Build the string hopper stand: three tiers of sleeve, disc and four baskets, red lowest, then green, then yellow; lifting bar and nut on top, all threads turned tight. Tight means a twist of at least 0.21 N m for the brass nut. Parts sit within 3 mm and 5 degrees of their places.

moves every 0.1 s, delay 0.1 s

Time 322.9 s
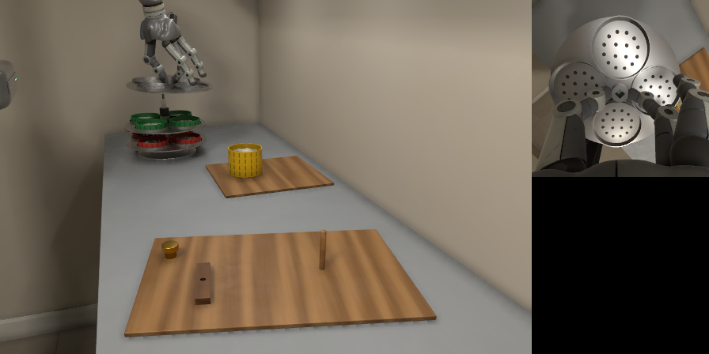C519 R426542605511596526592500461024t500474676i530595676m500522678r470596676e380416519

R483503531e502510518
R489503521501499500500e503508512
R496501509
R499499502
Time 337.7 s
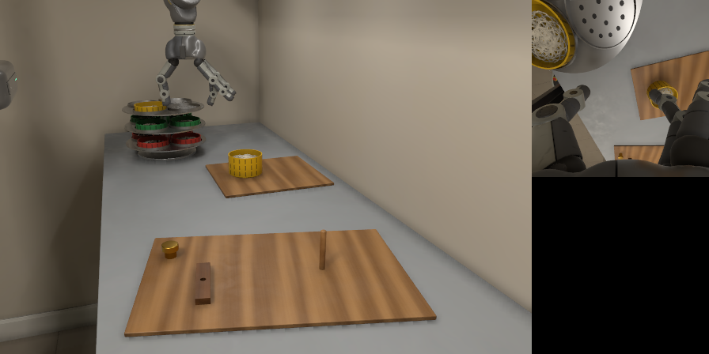C519 R447558581500600502600500506104t500435676i530624657m500562678r470621661e398428519

R544520475502483500500
R543523476502483500500
R542525477502483500500
R541527478502482500500
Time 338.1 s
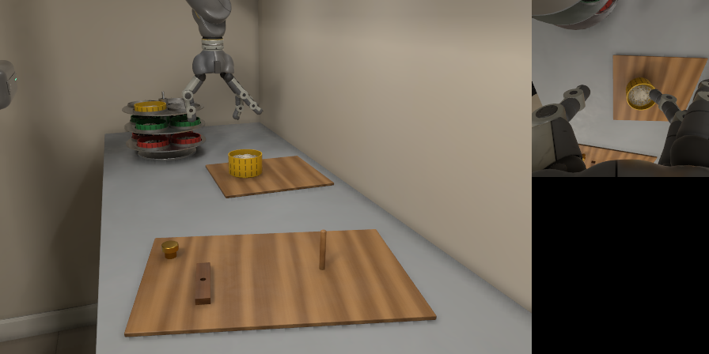C519 R466568570498600504595501532104t500435676i530624657m500562678r470621661e411438511

R539529480502483500500
R535529483501485500500
R526524489501488500500
R517517494501492500500
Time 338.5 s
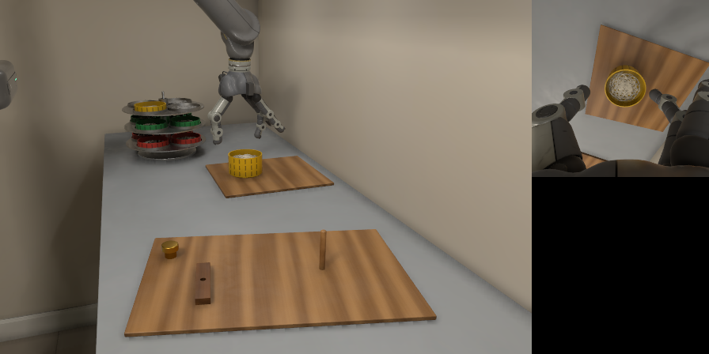C519 R483581561496600505584501554104t500435676i530624657m500562678r470621661e423452506

R508508498500496499500
hold
R500499500
hold
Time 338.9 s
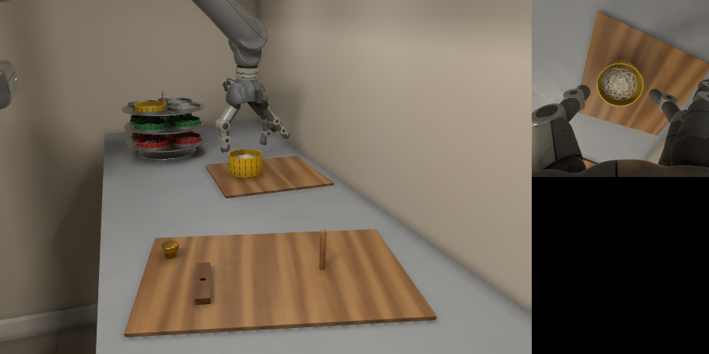C519 R486584560496600505581501559104t500435676i530624657m500562678r470621661e426458505

hold
R500508501501501500500
R500516501
R500517500
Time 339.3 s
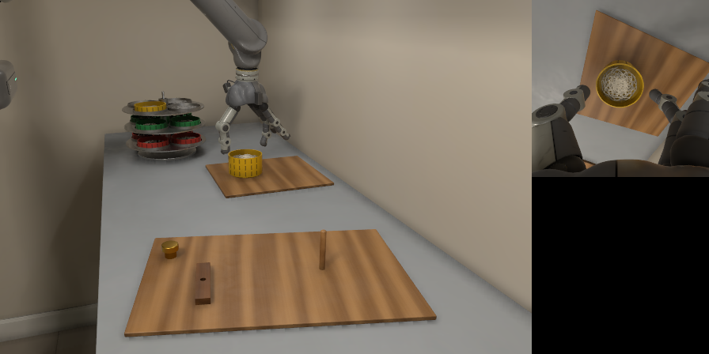C519 R486586561496600506581500558104t500435676i530624657m500562678r470621661e427459505

R500514501
hold
R499502500
R500500499
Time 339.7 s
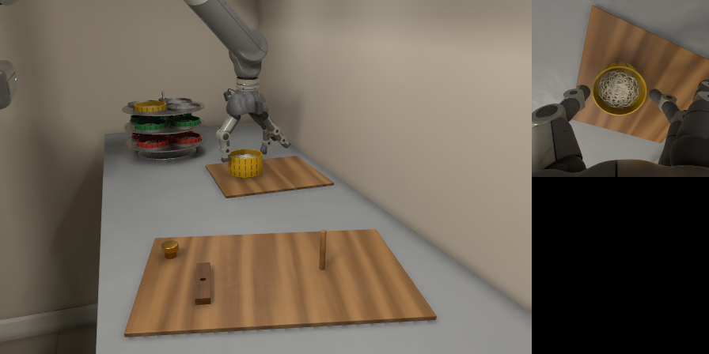C519 R486591561496600506581500558104t500435676i530624657m500562678r470621661e428463506

hold
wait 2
R500500500t500505500m500496500r500504496
R500501500
Rm500496500
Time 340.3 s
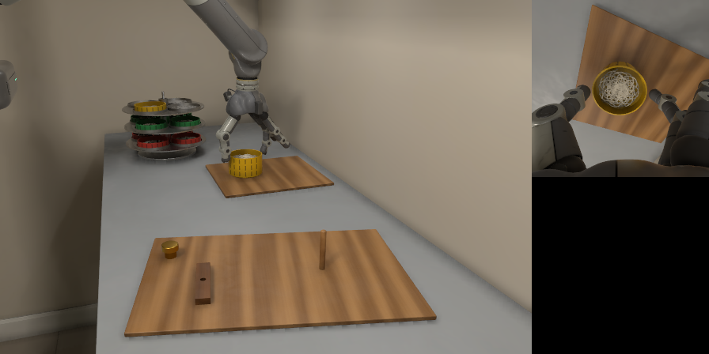C519 R486591561496600506581500558101t500437676i530624657m500561678r470620661e428463506

Rt500503500m500496500
Rm500496500
Rt500502500m500496500
Rt500503500m500495500
Rt500499500m500500499
Rt500502500i500499501m500496500r500503497
R500499500t500503500i500496504m500495500r500500499
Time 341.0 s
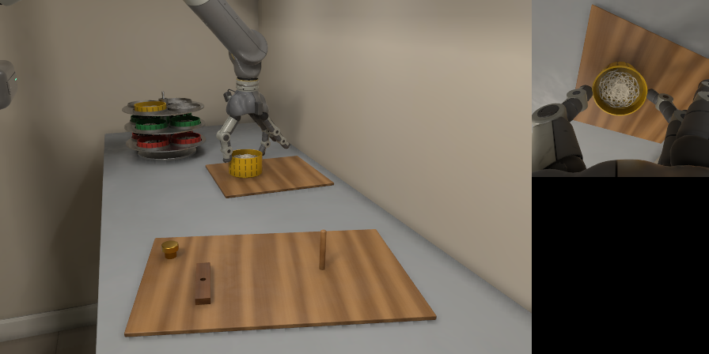C519 R486591561496600506581500558092t500440676i530624657m500555678r470620661e428463506

R500493500t500504500i500494505m500494500r500498501
R498486501t500505500i500493505r500499501
R492480504i500494504r500501500
R485475508500499500500i500493505
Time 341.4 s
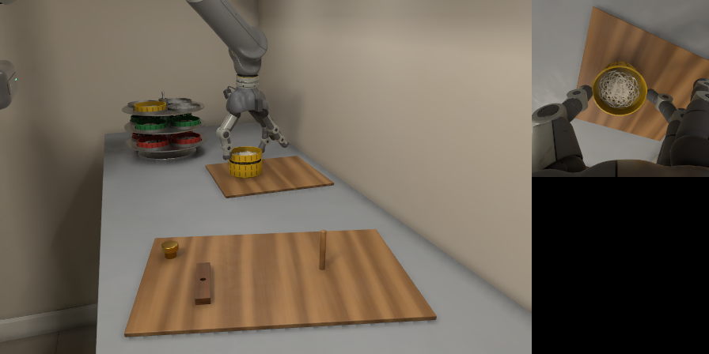C519 R486588561496600506581500558091t500440676i530618662m500555678r470614666e427461506

R475470514500497500500i500493505m500494500
R468468519499497500500i500494504r500497502e483471503
R464469522499497500500
R463471524500496501500i500497502r500495503
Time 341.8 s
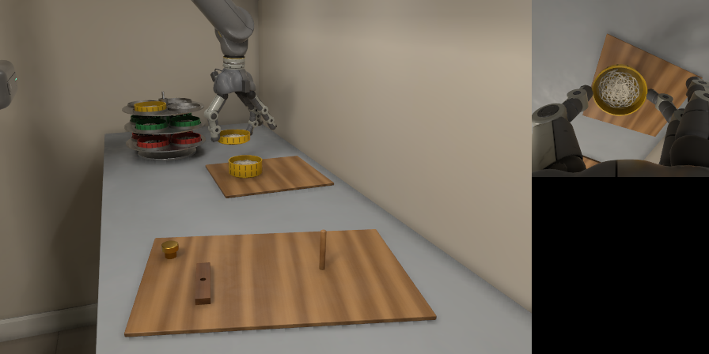C519 R475576567496600506579499561091t500440676i530611668m500555678r470615665e421449506

R463473526500496501500
R463474527500496500500r500497502
R463474527500496500500r500497502
R463475528500495501500
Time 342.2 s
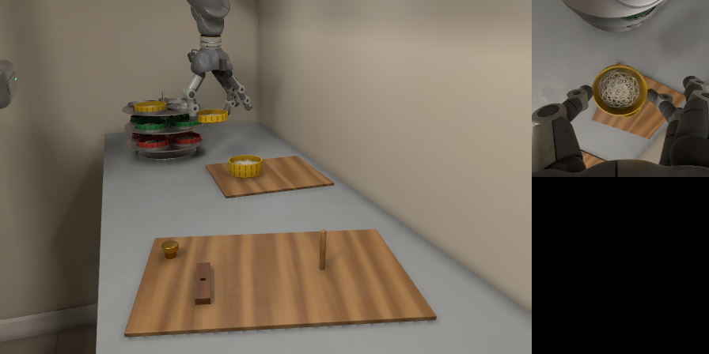C519 R459564578496600506576499565091t500440676i530608669m500555678r470610668e412438510

R463477529500495501500
R462479529499495501500
R461480529499495501500
R461481530500495500500
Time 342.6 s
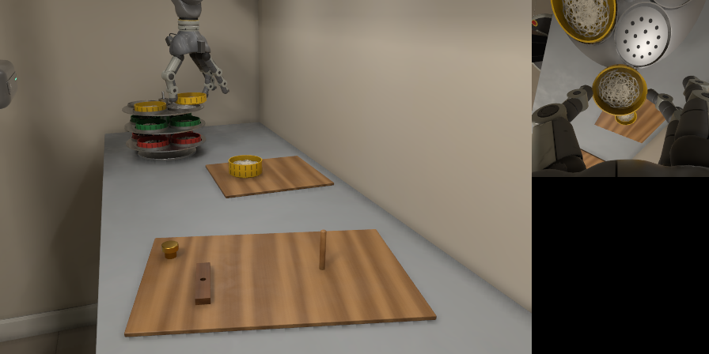C519 R442553591495600505571500571091t500440676i530608670m500555678r470608669e404431515

R461483530500494500500e487495511
R460485531500494501500
R459488531500494501500
R459492531500493500500
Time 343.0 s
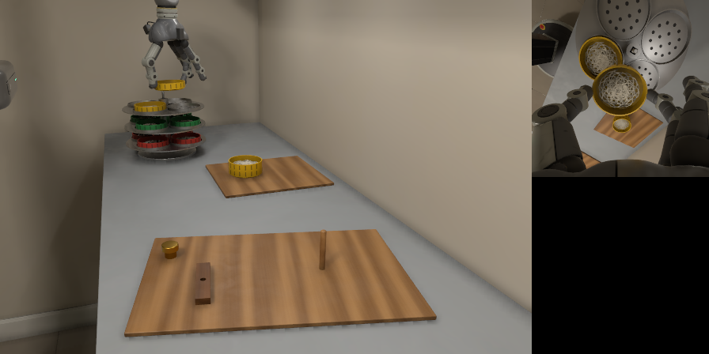C519 R425546604495600504564500577091t500440676i530608670m500555678r470608669e397429521

R458497531500492500500
R460504531501492500500
R467516528501492500500
R476525523500493501500
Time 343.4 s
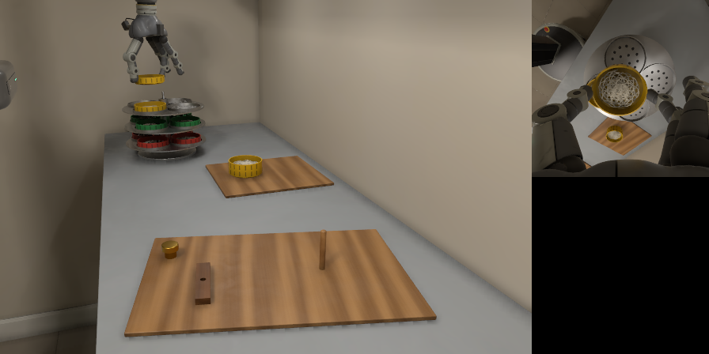C519 R407544619495600504555500584091t500440676i530608670m500555678r470608669e392430530

R489526514500496501500
R499520506
R502510500
hold
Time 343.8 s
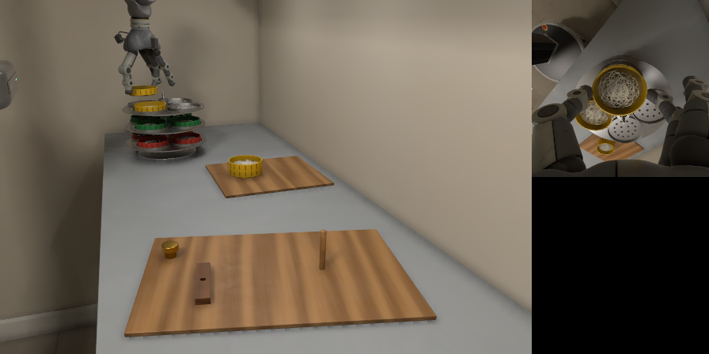C519 R400555626494600503549501587091t500440676i530608670m500555678r470608669e393437539

R500500500
R500500500
hold
hold
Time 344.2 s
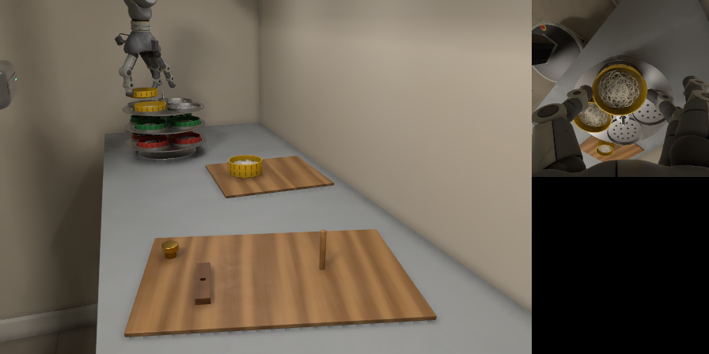C519 R401556626494600503549500587091t500440676i530608670m500555678r470608669e394437539

hold
hold
R500506500
R500513499
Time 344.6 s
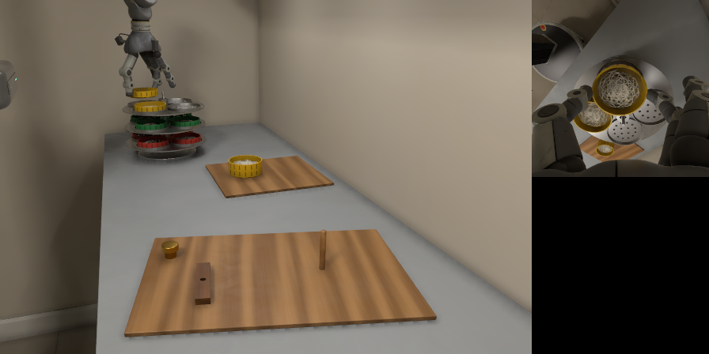C519 R401556626494600503549500587091t500440676i530608670m500555678r470608669e394437539

R500514499
R500511500
R500508500
R500506500501499500500
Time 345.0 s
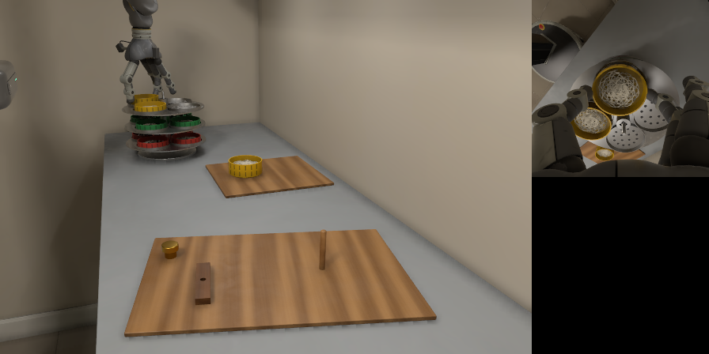C519 R401561626494600503549500587091t500440676i530608670m500555678r470608669e395439540

hold
hold
R500500500
hold
Rt500503500m500496500
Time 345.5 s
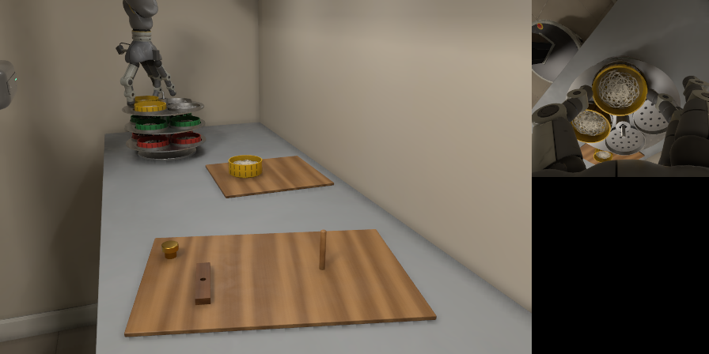C519 R401563626494600504549500587091t500440676i530608670m500555678r470608669e395440541

Rt500501500m500499500
R499501499t500499500m500501500
Rt500498500m500502500
R500500500t500496500m500503500
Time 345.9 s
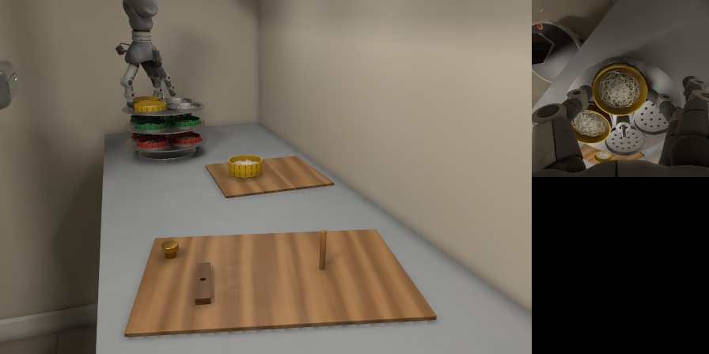C519 R401563625494600504549500587093t500440676i530608670m500556678r470608669e395440541

Rt500495500m500504500
Rt500495500i500508495m500506500r500508495
R500497500t500497500i500512491r500512491
R501493499500501500500t500499500i500513490r500513490
R506486495500503500500i500509492r500509493
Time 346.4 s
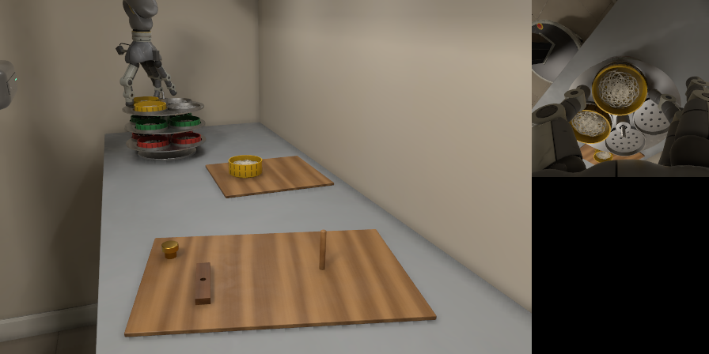C519 R401563626494600504548500587103t500435676i530614666m500561678r470614666e395440541

R513482489499505499500i500506495r500506495e502490486
R525482480499510499500i500504497e503487481
R536486472499515499500e503486478
R541491467499517499500r500503497
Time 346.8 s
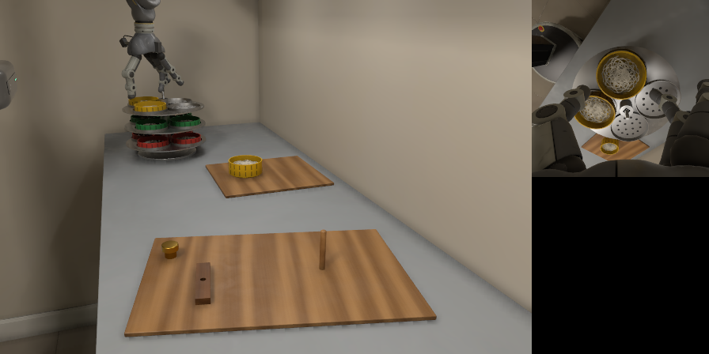C519 R407556621495600504556500583104t500435676i530624657m500562678r470623659e395435535

R543496466499518499500
R542501467498518499500
R543504467498518499500
R542508467499519499500
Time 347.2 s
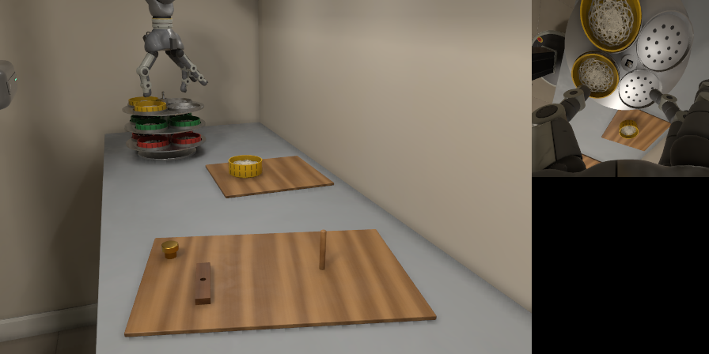C519 R425554606498600503577500564104t500435676i530625657m500562678r470622660e397431526

R542511467499519499500r500504496
R541514468498518500500
R541516469498518500500
R541518469499518499500r500503497e517511491
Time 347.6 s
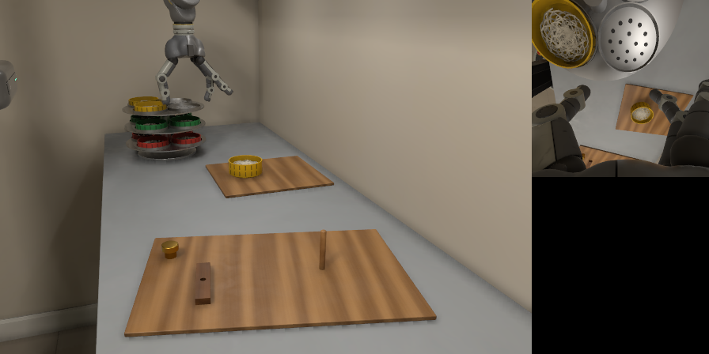C519 R444558591499600502592500540104t500435676i530625657m500562678r470622660e402433521

R539520469499518499500e518514491
R539523470499518499500
R538526472500517499500
R537528473500516499500r500503497
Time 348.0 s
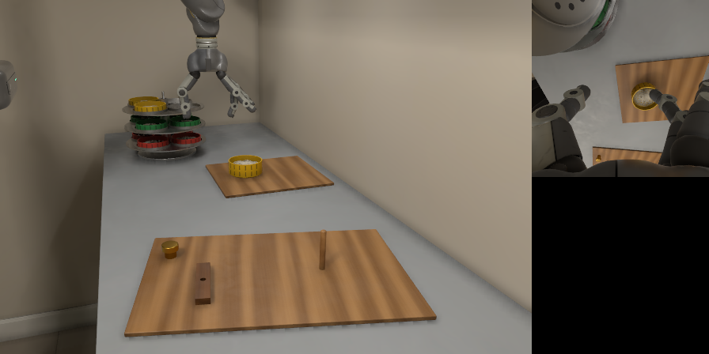C519 R462567577499600500599501512104t500435676i530625657m500562678r470621660e410439518

R536530473500516500500
R535531475500516500500
R532529479500514499500r500503497
R525523485500511499500
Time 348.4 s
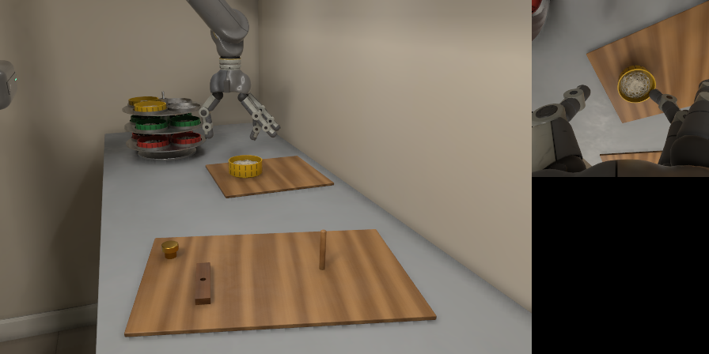C519 R478581565499600500599501487104t500435676i530625657m500562678r470620661e419450516

R517515491500507499500
R508507496500503499500r500503497
R502502499
R500500500500500499500r500503497
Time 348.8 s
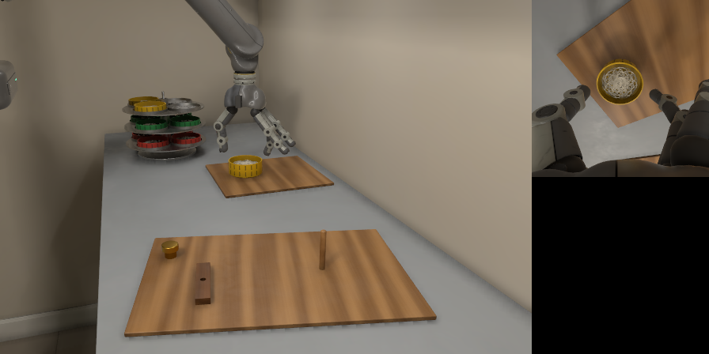C519 R486588561499600500597501475104t500435676i530625657m500562678r470619662e423458516

Rr500503497
hold
hold
R499507500
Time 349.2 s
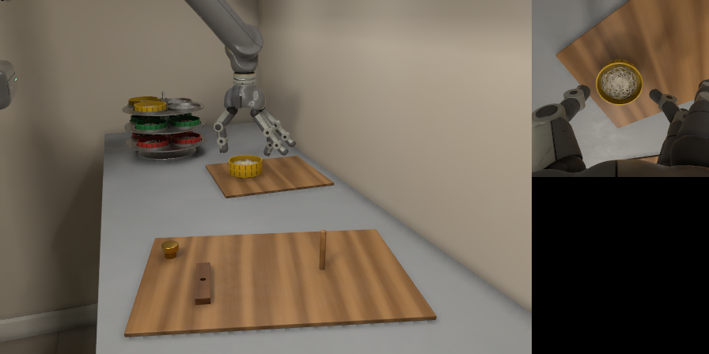C519 R486588561500600500597500475104t500435676i530625657m500562678r470616665e423457516

R500515500r500506495
R500518500
R501514500
R500507500r500505496
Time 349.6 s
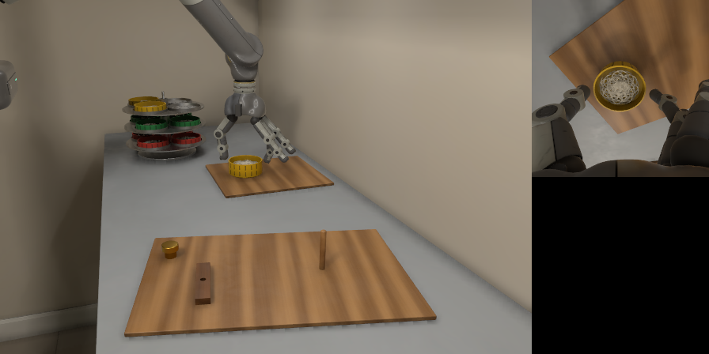C519 R486594561500600500597500475104t500435676i530625657m500562678r470618663e424461517

Rr500505496
Rr500505496
Rr500504496
Rt500504500m500496500
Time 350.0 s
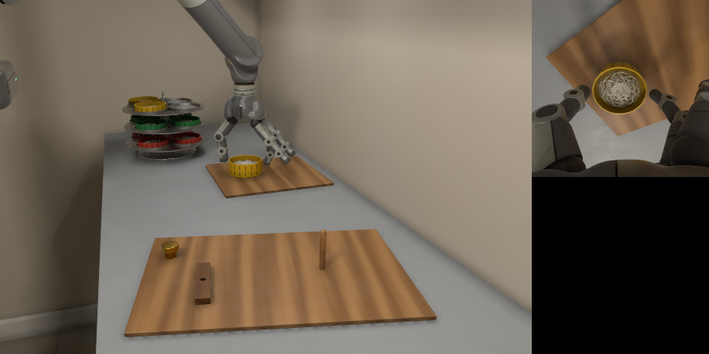C519 R486595561500600500597500475104t500435676i530625657m500562678r470622659e425462517

R500501500t500505500m500495500
Rm500495500
R500501500t500503500m500495500
Rt500502500m500495500
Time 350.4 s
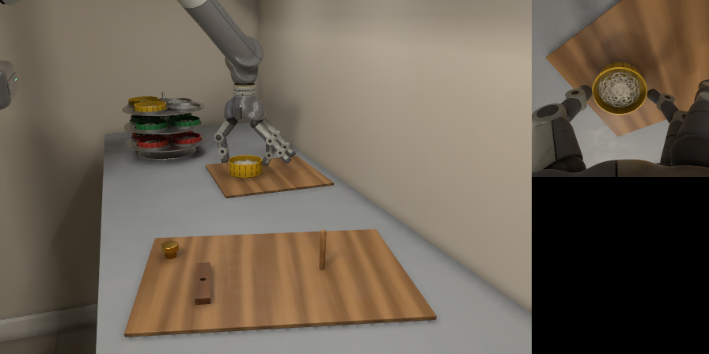C519 R486596561500600500597500475095t500439676i530625657m500557678r470624657e425462517

Rt500502500m500495500
Rt500503500m500499500
Rt500501500i500499501m500497500r500499501
Rt500502500i500495504m500495500r500495505
Ri500493506m500494500r500493506
R500499500t500504500i500493506m500494500r500493506
R500494500i500492506m500494500r500494504
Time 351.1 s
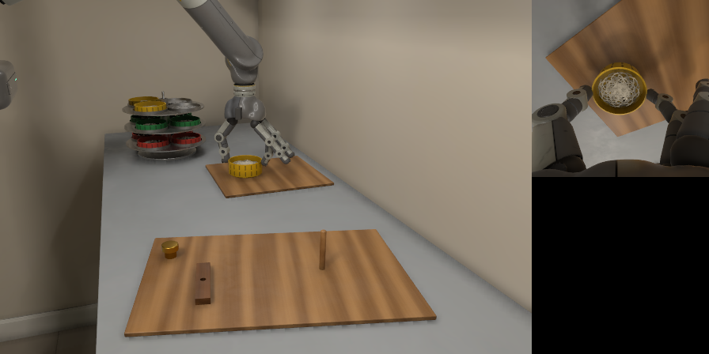C519 R486596561500600500597500475091t500440676i530621660m500554678r470621660e425462517

R499487501r500494504
R497478505r500494504
R495472512i500495503r500494504
R490468521500501500500
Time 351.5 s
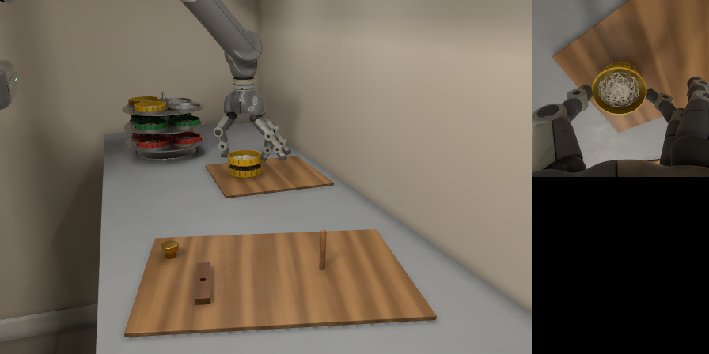C519 R485590562500600500597500475091t500440676i530613666m500554678r470613666e423459517

R484466529e486481508
R480466532500501500500
R478467533
R476470534500501501500
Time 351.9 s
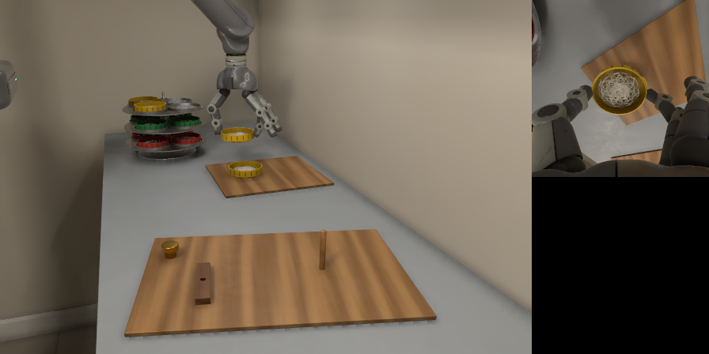C519 R479576573501600500596500474091t500440676i530609668m500554678r470609669e417450520

R475472535500501501500
R474474535500501500500
R472476535500501500500
R471478536i500499501r500499501
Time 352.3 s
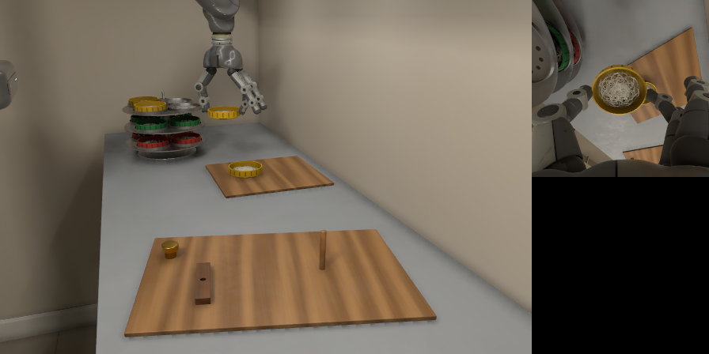C519 R468563589500600500596500472091t500440676i530609668m500554678r470609669e409444527

R471480536
R470483536500501500500
R468486537e487500516
R468490538
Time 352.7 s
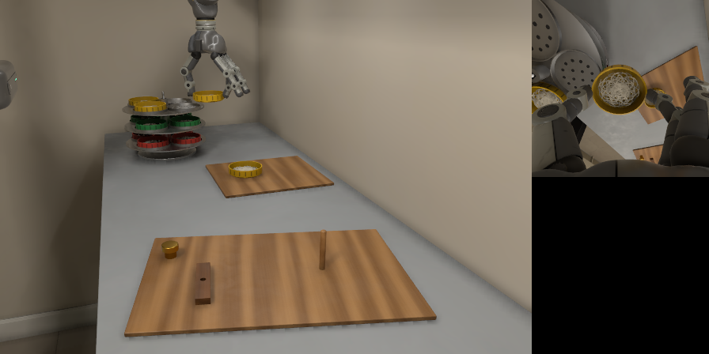C519 R455554605500600500596500471091t500440676i530609669m500554678r470608669e401440534

R467494538
R466498538500501501500
R466502538
R467506534500501500500
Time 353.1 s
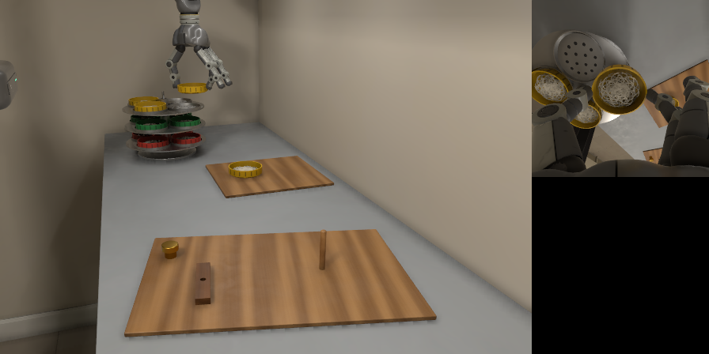C519 R440551622500600500595500470091t500440676i530608669m500554678r470608670e395443543

R469510529
R475509520501501500500
R482507511501502500500
R492503504
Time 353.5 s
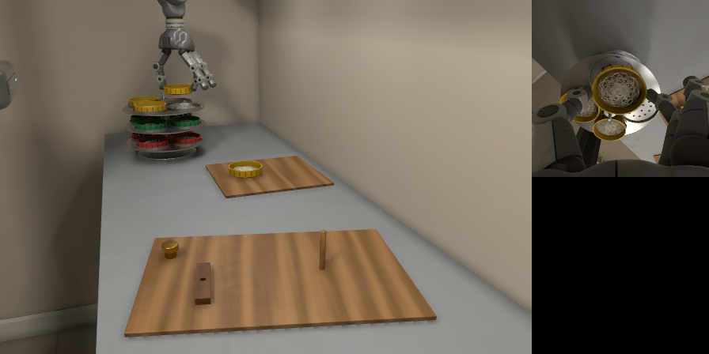C519 R427555635500600500595500468091t500440676i530608669m500554678r470608670e390447552

hold
hold
hold
hold
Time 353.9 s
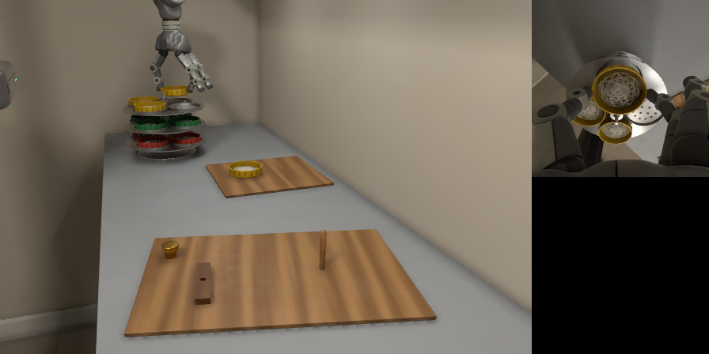C519 R425556636500600500594500467091t500440676i530608669m500554678r470608670e389447553

R499506500
R500512501499500500500
R500513501
R500511501
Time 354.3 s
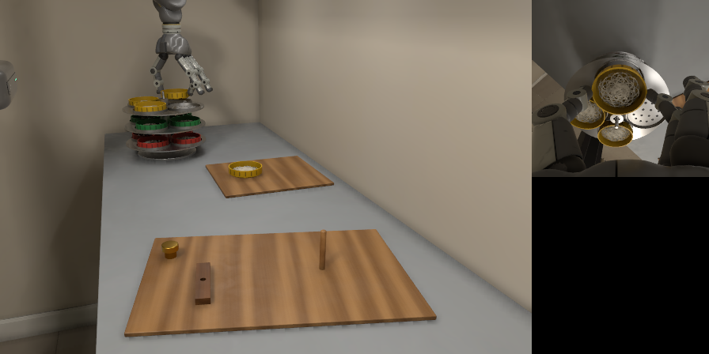C519 R425559636500600499594500467091t500440676i530608669m500554678r470608670e389449554

R500508499
R500506499
hold
R500501500
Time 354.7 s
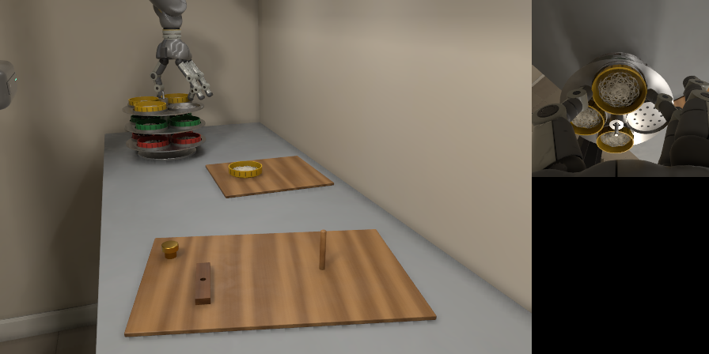C519 R425563636500600499594500467091t500440676i530608669m500554678r470608670e390451555

hold
hold
R500501500t500502500m500497500
Rt500499500m500499500
Rt500498500m500502500
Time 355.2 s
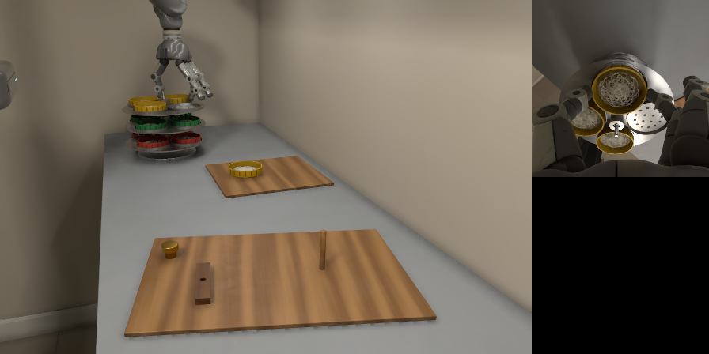C519 R425563636500600499594500467091t500440676i530608669m500554678r470608670e390451555

Rt500497500m500503500
Rt500496500m500504500
Rt500495500i500505497m500507500r500505497
R500497500t500497500i500510493r500510493
R501493499i500512491r500512491
R507489494501498500500i500510492r500510492
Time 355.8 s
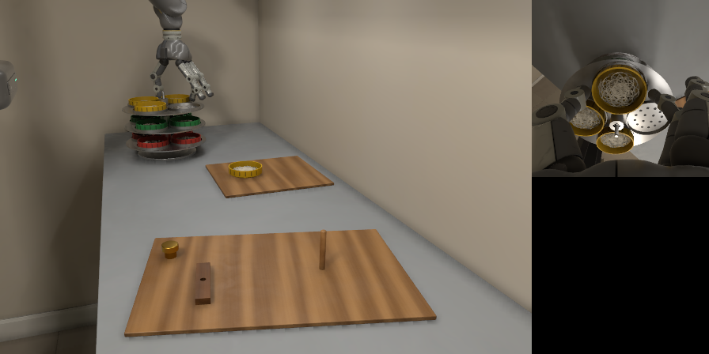C519 R425563637500600500594500467103t500435676i530613667m500561678r470613667e390451555

R514486488501496500500i500507494r500507494
R524485479502494500500r500505496
R533488471503492499500i500503498e518485472
R537492466504490499500
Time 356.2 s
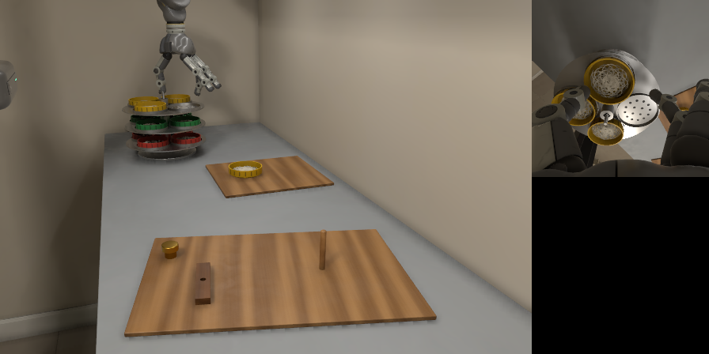C519 R431557631500600501596500473104t500435676i530623659m500562678r470623658e392446549

R536497464505489500500i500501499
R535502463505488500500
R534505462505487500500
R533509461505487500500
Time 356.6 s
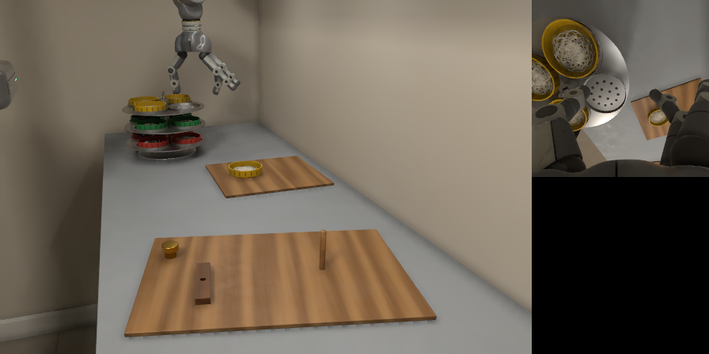C519 R447555616501600509599500490104t500435676i530624657m500562678r470625657e401441535

R532513461506486500500
R530516461506485501500
R528519461506485501500
R527522462506485501500
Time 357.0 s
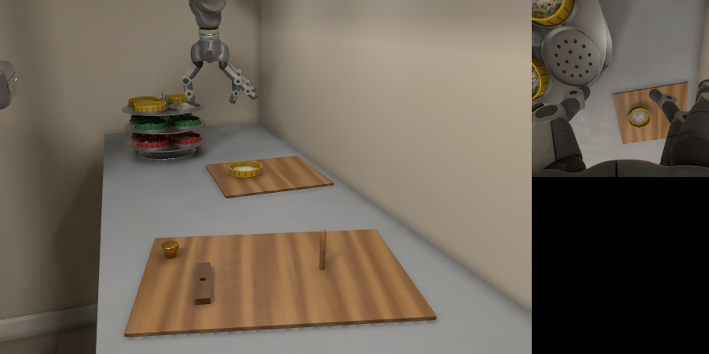C519 R461561599498599517599500512104t500435676i530624657m500562678r470625657e411441520

R526525462505485502500e528523464
R525528463505486502500
R524529464505486502500
R522530465505486502500
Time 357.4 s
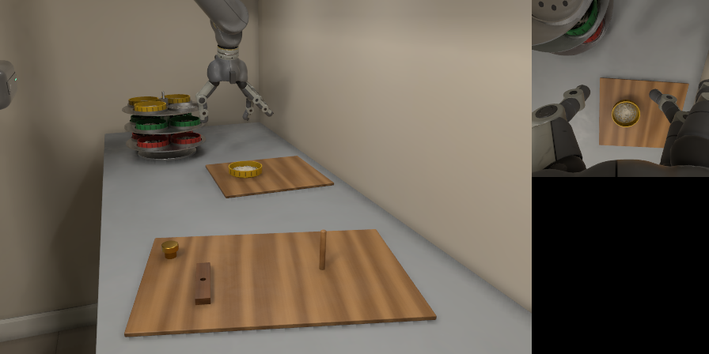C519 R472572582491597524594500535104t500435676i530624657m500562678r470625657e423451504

R522531467504486502500
R522531469503488502500
R520529472503491501500
R514523478502494500500
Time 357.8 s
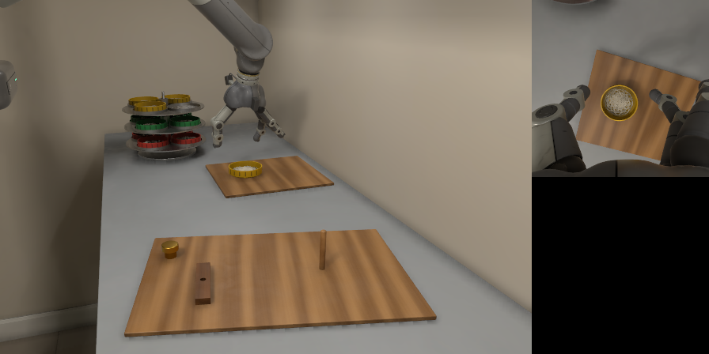C519 R482585567482595527584501554104t500435676i530624657m500562678r470625657e431466494

R509515485501497500500
R505507493500499500500
hold
hold
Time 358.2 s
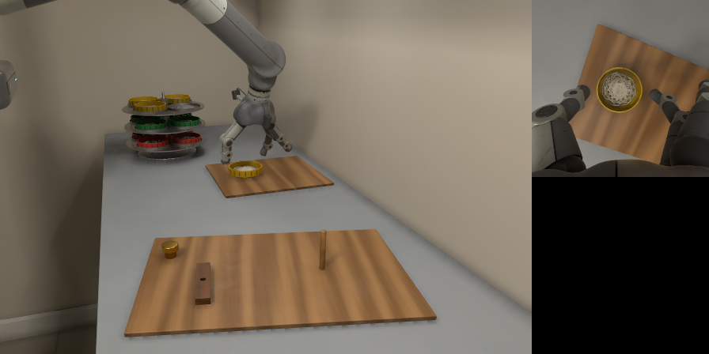C519 R486593560480594528581500559104t500435676i530624657m500562678r470625657e434474491

hold
hold
R499508500
R499516500
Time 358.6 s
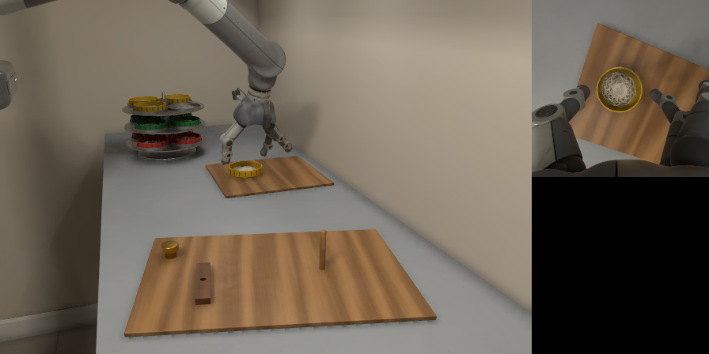C519 R486593560480594528581500559104t500435676i530624657m500562678r470625657e434474491

R500518501
R500515501
R499508500
hold
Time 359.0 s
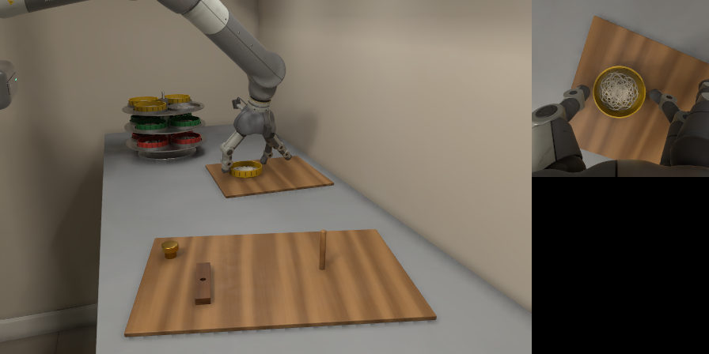C519 R486600560480594528581500559104t500435676i530624657m500562678r470625657e435479492

hold
R500501500t500505500m500496500
hold
Rt500505500m500495500
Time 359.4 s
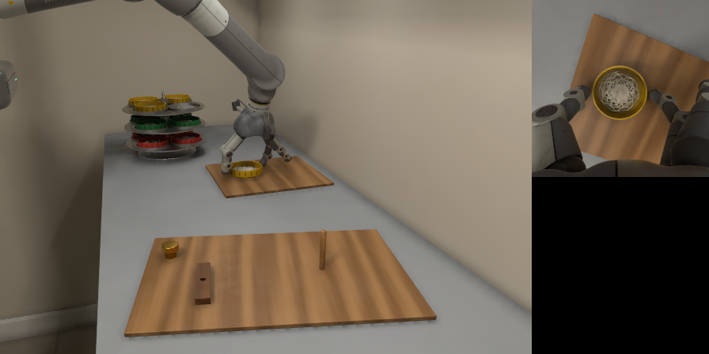C519 R486601560480594528581500559101t500437676i530624657m500561678r470625657e435479492

R500500500m500495500
Rt500502500m500495500
Rt500502500m500495500
Rt500503500m500500499
Rt500501500i500499501m500496500
